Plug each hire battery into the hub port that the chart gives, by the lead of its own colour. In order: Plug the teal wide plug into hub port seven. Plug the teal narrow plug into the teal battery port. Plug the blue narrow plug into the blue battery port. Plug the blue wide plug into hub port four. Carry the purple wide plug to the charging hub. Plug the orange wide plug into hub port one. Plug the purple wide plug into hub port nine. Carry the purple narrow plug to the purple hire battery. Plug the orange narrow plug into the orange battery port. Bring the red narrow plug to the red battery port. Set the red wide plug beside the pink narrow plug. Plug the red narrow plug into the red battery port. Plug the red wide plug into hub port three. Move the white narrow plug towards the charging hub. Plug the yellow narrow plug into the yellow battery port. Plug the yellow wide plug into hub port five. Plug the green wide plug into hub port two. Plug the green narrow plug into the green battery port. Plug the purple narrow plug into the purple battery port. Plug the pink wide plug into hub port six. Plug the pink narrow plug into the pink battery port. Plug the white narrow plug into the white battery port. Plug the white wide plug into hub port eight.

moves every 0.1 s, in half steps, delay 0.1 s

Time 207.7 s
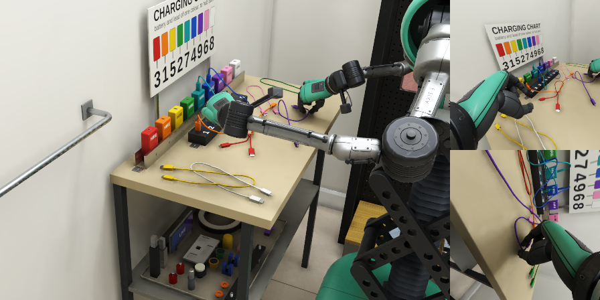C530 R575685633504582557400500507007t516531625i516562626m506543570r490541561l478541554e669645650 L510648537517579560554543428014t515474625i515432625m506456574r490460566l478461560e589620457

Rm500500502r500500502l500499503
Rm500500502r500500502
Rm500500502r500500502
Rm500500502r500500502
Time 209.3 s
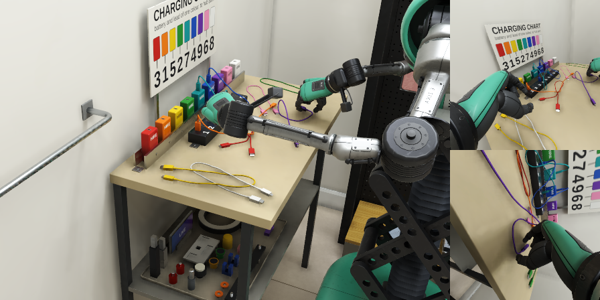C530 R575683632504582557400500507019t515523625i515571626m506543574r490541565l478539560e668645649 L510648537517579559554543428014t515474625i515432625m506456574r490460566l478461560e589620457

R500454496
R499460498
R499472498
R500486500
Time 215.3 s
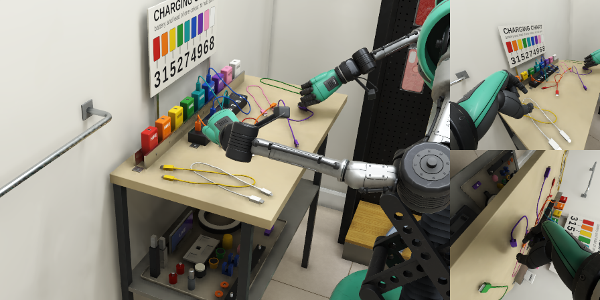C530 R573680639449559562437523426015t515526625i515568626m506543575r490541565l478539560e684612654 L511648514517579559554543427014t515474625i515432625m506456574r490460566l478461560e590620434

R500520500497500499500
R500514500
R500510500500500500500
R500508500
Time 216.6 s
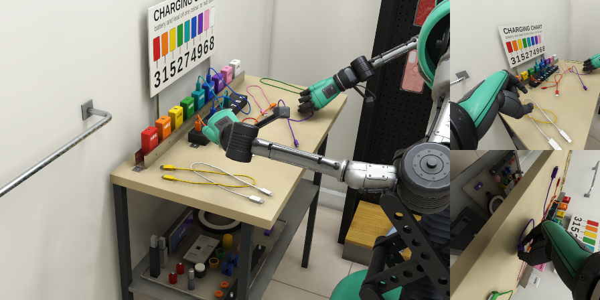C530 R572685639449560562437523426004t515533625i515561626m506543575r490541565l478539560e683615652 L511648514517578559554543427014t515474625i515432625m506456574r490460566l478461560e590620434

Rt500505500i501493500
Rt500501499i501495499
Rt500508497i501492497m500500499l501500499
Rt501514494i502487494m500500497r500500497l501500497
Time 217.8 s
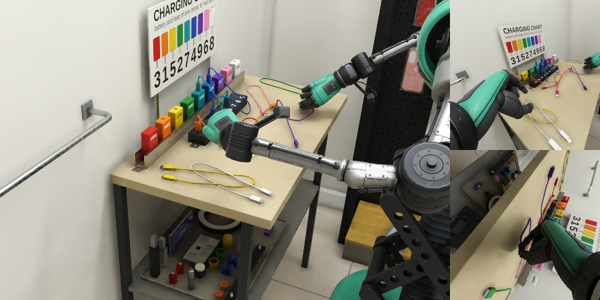C530 R573682639450560562437523426000t515537624i516556626m506544567r490541558l479540553e683614653 L511648514517579559554543427014t515474625i515432625m506456574r490460566l478461560e590620434

R500476500
R500486500m500501498r499501499l500501499
hold
hold
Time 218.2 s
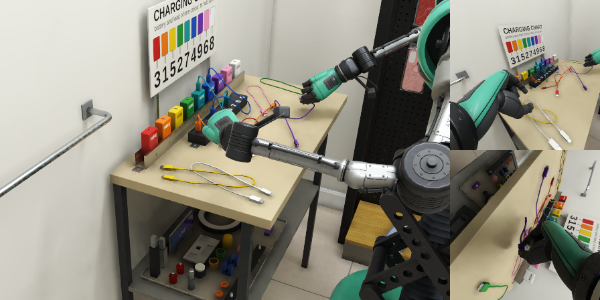C530 R573678639450560562437523426000t515537624i516556626m506544565r490542557l479541552e684611654 L511648514517579559554543427014t515474625i515432625m506456574r490460566l478461560e590620434

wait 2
R500484500497504499500
R500468500497510497500
R497454499492520497500
R498452496489528496500
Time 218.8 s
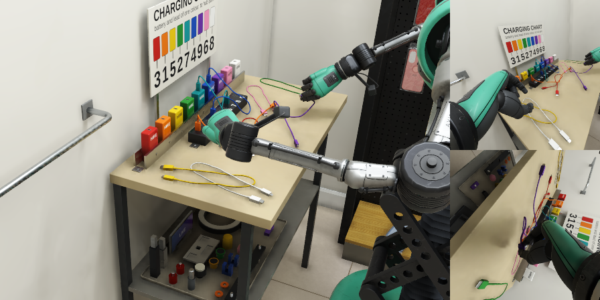C530 R573675639452561563434522428000t515537624i516556626m506545565r490542557l478541552e684609655 L511648514517579559554543427014t515474625i515432625m506456574r490460566l478461560e590620434

R499462494485532496500
R500478491483534496500
R502490490483536496500
R502494490483536496500
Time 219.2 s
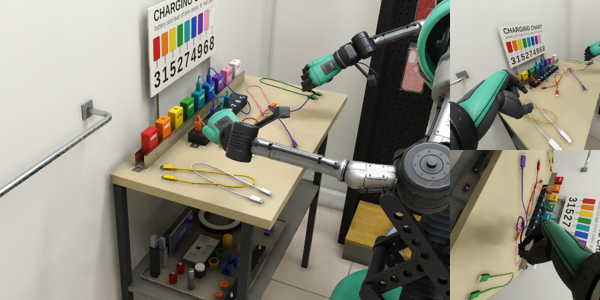C530 R573668638468569565420518442000t515537624i516556626m506545565r490542557l478541552e682611655 L511648514517579559554543427014t515474625i515432625m506456574r490460566l478461560e590620434

R502494490484536498500
R500492491484536498500
R501494493483536496500e479528487
R501494493483534496500
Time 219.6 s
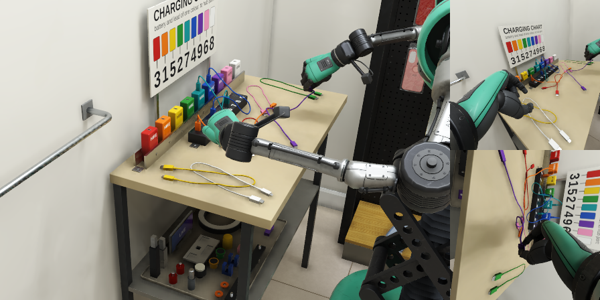C530 R574667636486577562408513463000t515537624i516556626m506545565r490542557l478541552e678619652 L511648514517579559554543427014t515474624i515432625m506456574r490460566l478461560e590620434

R503494492484534498500
R503494492484536498500
R501494493484536498500
R501494493481536497500
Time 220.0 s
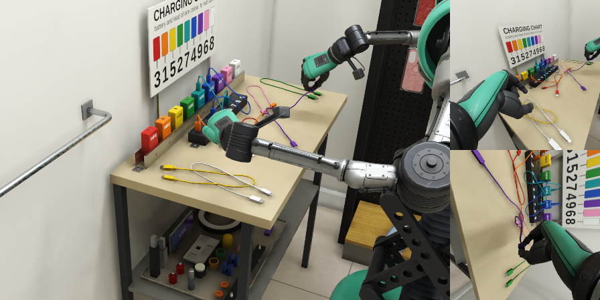C530 R575666634503585553402512487000t515537624i516556626m506545565r490542557l478541552e674625648 L511648514517579559554543427014t515474625i515432625m506456574r490460566l478461560e590620434

R502496495481536497500
R502494495484536498500
R497494497486534502500
R489494500485534506500
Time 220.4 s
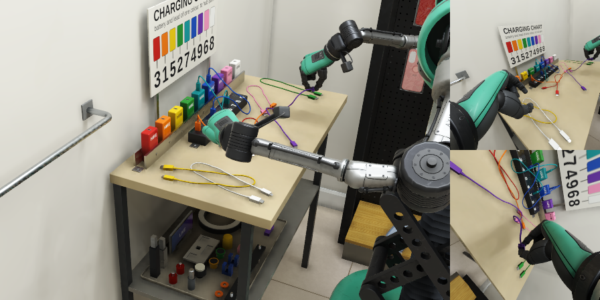C530 R576665632516591539401513511000t515537624i516556626m506545565r490542557l478541552e669630645 L511648514517579559554543427014t515474625i515432625m506456574r490460566l478461560e590620434

R484496503487534510500
R480496504488534512500
R479494507488536512500
R478494505489536514500
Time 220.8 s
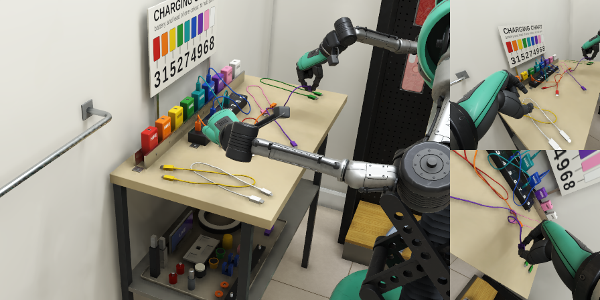C530 R574665632518595526406509532000t515537624i516556626m506545565r490542557l478541552e665634641 L511648514517579559554543427014t515474625i515432625m506456574r490460566l478461560e590620434

R478494505489534514500
R478496505489534514500
R479496507489534514500
R479496507489536514500e479514483
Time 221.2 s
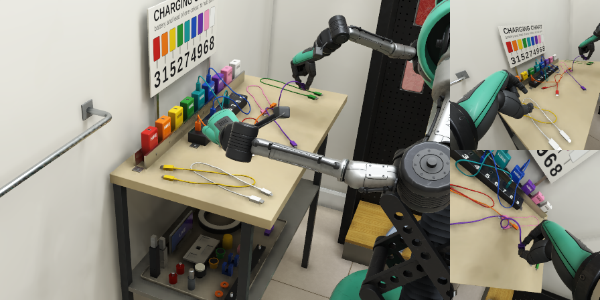C530 R568664633513598512418504557000t515537624i516556626m506545565r490542557l478541552e661638636 L511648514517579559554543427014t515474625i515432625m506456574r490460566l478461560e590620434

R478496505489536514500
R478496505489534514500
R480494504488534512500
R481494506488534512500
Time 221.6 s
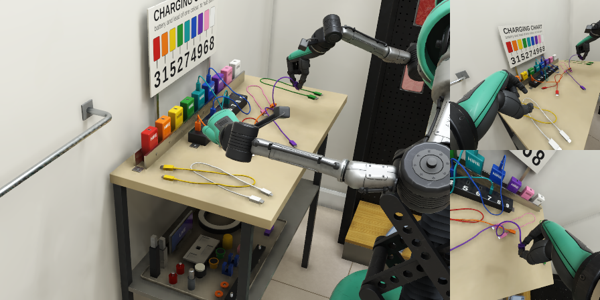C530 R564663634505600500435503576000t515537624i516556626m506545565r490542557l478541552e657642632 L511648514517579559554543427014t515474625i515432625m506456574r490460566l478461560e590620434

R478496505489534514500
R475496507491536515500
R468496507494536516500
R461496511499534518500
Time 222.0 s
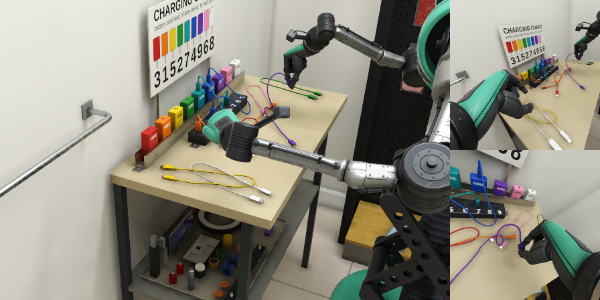C530 R558662635494599492456504590000t515537624i516556626m506545565r490542557l478541552e651644626 L511648514517579559554543427014t515474625i515432625m506456574r490460566l478461560e590620434

R455496511502534519500
R451496513504534518500
R449496514504534518500
R449496514505536517500e454492481
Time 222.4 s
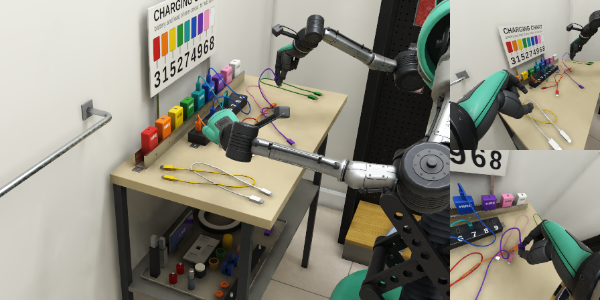C530 R550661637481598494477501597000t515537624i516556626m506545565r490542557l478541552e643645621 L511648514517579559554543427014t515474625i515432625m506456574r490460566l478461560e590620434

R451498513504536520500t502508498i502491497m500500499r500501499l500501500
R451498513504534520500i501492497e456484489
R451498513504534518500t501507498e452476495
R449496514504534518500e447474488
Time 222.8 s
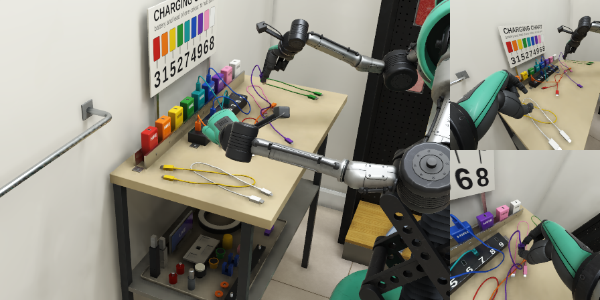C530 R537661641466594505506497600000t516537625i516556626m506545564r490543557l478542552e634643617 L511648514517579559554543427014t515474624i515432625m506456574r490460566l478461560e590620434

R449496514504536518500e446476478
R448498512504534520500t500509497i501492497e444472472
R450498511504534518500t501511496i502490496e444468472
R454502509504532518500t500509497i501492497m500500499
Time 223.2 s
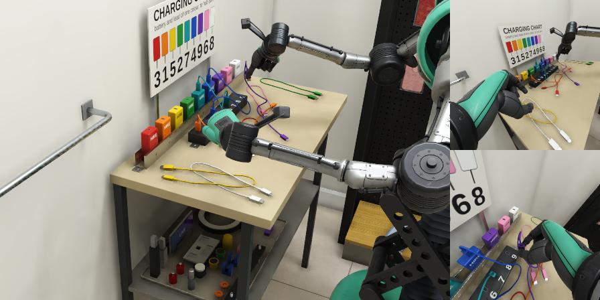C530 R526660644457588518532496595000t516536625i516556625m506545564r490543556l478542552e622637613 L511648514517579559554543427014t515474625i515432625m506456574r490460566l478461560e590620434

R466516506505528515500t500510497i501490497l500500499
R478530505505522511500t500508497i501491497
R490542502503514507500t500507498i501492498e480484489
R496546502502510505500t500508497i501491497e488486499
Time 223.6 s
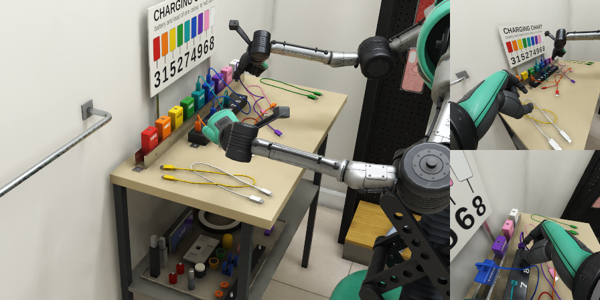C530 R518664646453583530551498586000t516537624i516556626m507545563r490543556l478542551e613631607 L511648514517579559554543427014t515474625i515432625m506456574r490460566l478461560e590620434

R501540502502506504500t500507498i501492498e493490503
R502526499501504502500i501492497e495494502
R502514499l501500501e496498502
Rt500508498m500500501
